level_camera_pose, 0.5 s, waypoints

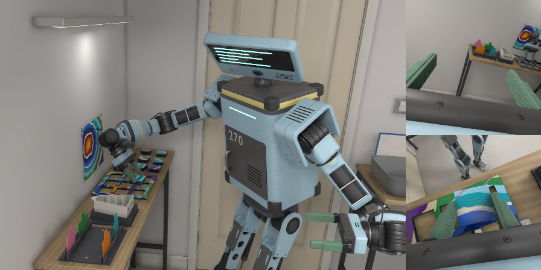R -253 699 1486, 61 78 -15, -25 1 -97, 54. L 312 523 838, -98 7 16, 16 -5 99, 110. Base. Camera 782, 2 31 95, 100 -5 0
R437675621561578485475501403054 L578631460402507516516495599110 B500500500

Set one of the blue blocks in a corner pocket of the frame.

R438677617563578495491501400044
